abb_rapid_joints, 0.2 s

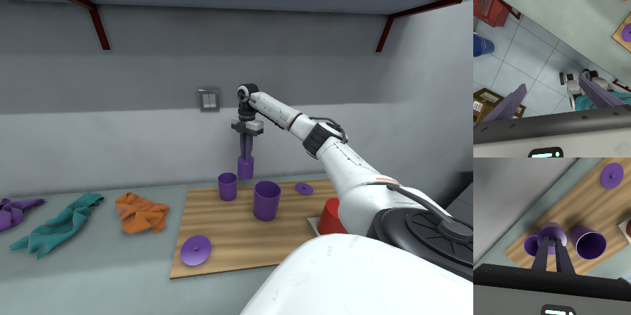R joints 84 60 -62 62 -104 108 -91, 504 -531 231, 0 0 -100, -100 1 0, 16. L joints 139 62 -98 109 125 -115 54, 330 299 411, 0 0 -100, 0 -100 0, 128. Torso joints 387. Base. Head -47 31. Camera 131 -66 580, 58 -63 -51, -74 -68 0
T_ROB_R: MoveAbsJ [83.6,60.4,-62.1,61.7,-104.0,108.0,-91.0], vmax, fine, tool0;
T_ROB_R: g_MoveTo 16.2;
T_ROB_L: MoveAbsJ [139.1,62.0,-97.9,109.4,125.3,-114.9,53.8], vmax, fine, tool0;
T_ROB_L: g_MoveTo 128.0;
Set_torso [387.2];
Set_base [0.0,0.0,0.0];
Set_head [-47.4,30.9];

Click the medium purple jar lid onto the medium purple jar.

T_ROB_R: MoveAbsJ [85.1,54.1,-62.7,58.6,-105.4,108.1,-88.0], vmax, fine, tool0;
T_ROB_R: g_MoveTo 0.2;
T_ROB_L: MoveAbsJ [139.1,62.1,-97.9,109.5,125.3,-114.9,53.8], vmax, fine, tool0;
